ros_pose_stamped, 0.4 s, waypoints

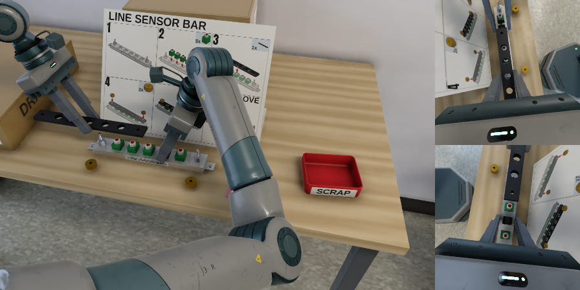R 596 -333 36, 9 42 -90, 98 -22 0, 42. L 635 -156 83, -9 -41 -91, -98 22 0, 31. Camera 11 -455 604, 73 0 -69, 0 -100 1
right_pose: {position: {x: 0.5964, y: -0.3334, z: 0.0361}, orientation: {x: -0.761, y: -0.611, z: -0.170, w: 0.139}}
right_gripper: {position: 0.0421}
left_pose: {position: {x: 0.6354, y: -0.1563, z: 0.0830}, orientation: {x: 0.610, y: -0.762, z: 0.135, w: 0.169}}
left_gripper: {position: 0.0315}

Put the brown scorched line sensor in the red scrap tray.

right_pose: {position: {x: 0.5959, y: -0.3336, z: 0.0367}, orientation: {x: -0.761, y: -0.611, z: -0.168, w: 0.138}}
right_gripper: {position: 0.0021}
left_pose: {position: {x: 0.6352, y: -0.1563, z: 0.0835}, orientation: {x: 0.610, y: -0.762, z: 0.135, w: 0.169}}
left_gripper: {position: 0.0000}
